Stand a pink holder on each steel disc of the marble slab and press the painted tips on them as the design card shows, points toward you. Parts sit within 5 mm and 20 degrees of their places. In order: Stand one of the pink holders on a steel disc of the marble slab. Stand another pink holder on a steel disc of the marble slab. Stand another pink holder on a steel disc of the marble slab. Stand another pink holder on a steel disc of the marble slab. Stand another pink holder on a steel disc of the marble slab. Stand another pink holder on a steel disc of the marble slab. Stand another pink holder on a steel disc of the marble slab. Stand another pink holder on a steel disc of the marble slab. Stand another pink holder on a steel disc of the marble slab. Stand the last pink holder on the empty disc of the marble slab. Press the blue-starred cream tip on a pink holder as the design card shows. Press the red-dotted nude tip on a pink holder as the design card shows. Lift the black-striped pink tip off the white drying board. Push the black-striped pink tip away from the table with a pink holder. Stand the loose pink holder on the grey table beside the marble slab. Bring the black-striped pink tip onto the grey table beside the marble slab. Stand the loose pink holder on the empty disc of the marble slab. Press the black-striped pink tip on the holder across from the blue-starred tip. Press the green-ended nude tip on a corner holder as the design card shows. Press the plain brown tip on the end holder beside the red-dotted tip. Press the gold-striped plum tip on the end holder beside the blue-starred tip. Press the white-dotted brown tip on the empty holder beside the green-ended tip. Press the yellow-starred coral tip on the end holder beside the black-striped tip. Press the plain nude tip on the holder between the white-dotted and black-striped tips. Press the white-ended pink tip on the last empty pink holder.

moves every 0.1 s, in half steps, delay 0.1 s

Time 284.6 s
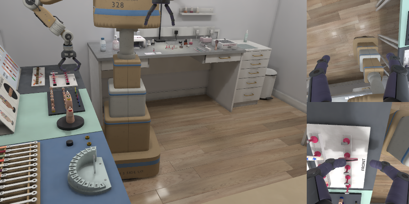C525 R370647668500600500593500537048t500468630i500532630e323542672 L510554616500600500402500481126t500575646i500426647e548479654

R501474502
R503464501
R501462502
R501468504
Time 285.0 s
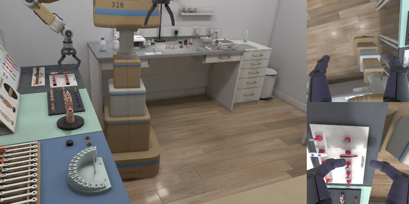C525 R370641668500600500593500537048t500467630i500532630e323539671 L510554616501600500402501481126t500575646i500426647e548479654

R501480504
hold
hold
hold
R485502511500480500500
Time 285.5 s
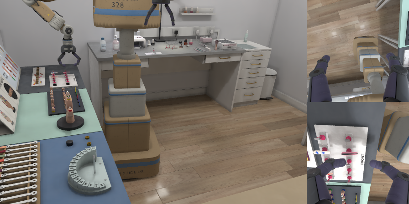C525 R370638668500600500593500537048t500467630i500532630e322536671 L510554616500600500402500481126t500575646i500426647e548479654

R465504522500456500500
R445508531500432500500
R432510538500416500500
R429510539498410501500
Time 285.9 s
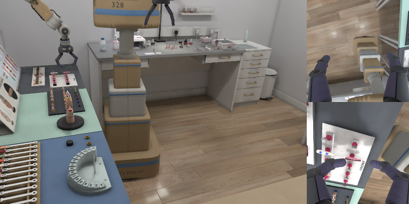C525 R364640672500600501578500562048t500467630i500532630e320530672 L510554616500600500402500481126t500575646i500426647e548479654

R427510539498406501500
R429510539500406500500
R427512539500406500500
R427512541499406498500
